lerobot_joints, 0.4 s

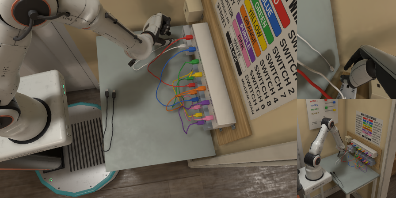R joints -18 38 115 -34 -43 -31, 680 284 100, 76 3 -65, -6 100 -2, 8, tips 21 45 177, 22 87 178, 9 62 106, -14 57 93, -30 55 84. Torso joints 556. Camera 451 -270 920, 7 32 -95, 97 -24 -1
{"j1.pos": -17.8, "j2.pos": 38.2, "j3.pos": 115.2, "j4.pos": -34.1, "j5.pos": -42.6, "j6.pos": -31.2, "grip.pos": 6, "thumb_x.pos": 21.5, "thumb_y.pos": 45.2, "thumb_z.pos": 177.0, "index_x.pos": 22.2, "index_y.pos": 87.4, "index_z.pos": 178.3, "middle_x.pos": 9.2, "middle_y.pos": 62.2, "middle_z.pos": 105.6, "ring_x.pos": -13.9, "ring_y.pos": 57.4, "ring_z.pos": 93.5, "little_x.pos": -30.4, "little_y.pos": 55.0, "little_z.pos": 84.4, "t1.pos": 555.9}

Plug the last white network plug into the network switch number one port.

{"j1.pos": -18.1, "j2.pos": 49.9, "j3.pos": 106.1, "j4.pos": -33.3, "j5.pos": -46.7, "j6.pos": -33.5, "grip.pos": 6, "thumb_x.pos": 21.6, "thumb_y.pos": 45.1, "thumb_z.pos": 177.0, "index_x.pos": 22.1, "index_y.pos": 87.8, "index_z.pos": 178.3, "middle_x.pos": 9.2, "middle_y.pos": 61.8, "middle_z.pos": 105.4, "ring_x.pos": -13.9, "ring_y.pos": 57.6, "ring_z.pos": 93.1, "little_x.pos": -30.1, "little_y.pos": 55.0, "little_z.pos": 84.5, "t1.pos": 556.1}
